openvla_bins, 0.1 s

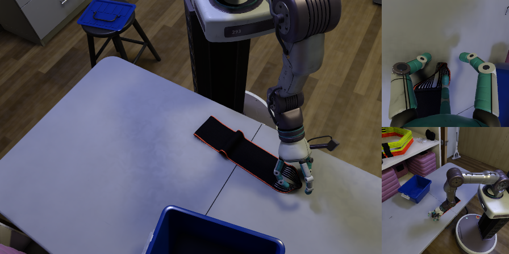R 274 141 801, 26 91 31, -73 40 -56, 55, tips 0 -34 123, 30 17 123, -29 17 123. Camera 799, -8 -52 -85

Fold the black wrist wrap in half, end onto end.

127 128 129 128 128 128 110 128 130 128 126 126 128 130 126 128
